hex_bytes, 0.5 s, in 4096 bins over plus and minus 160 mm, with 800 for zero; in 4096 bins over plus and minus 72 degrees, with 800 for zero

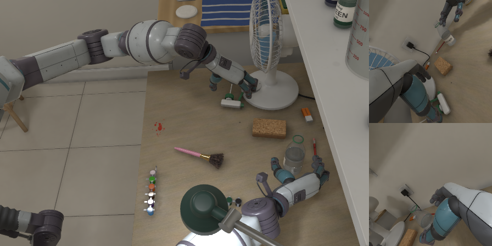R 247 951 681, 6 36 93, 100 0 -6, 93, tips 21 1 154, 30 115 154, 6 115 154. L 89 950 993, 10 95 28, -95 1 30, 102, tips 21 4 154, 30 -119 155, 6 -119 154. Camera 1062, -6 74 67, 100 7 0

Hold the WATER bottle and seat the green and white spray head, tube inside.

75B87CB857967FC8315B18018358007FF7938008017A080082D82EACA8038097F033A8027DC8017FF80C80080080C800
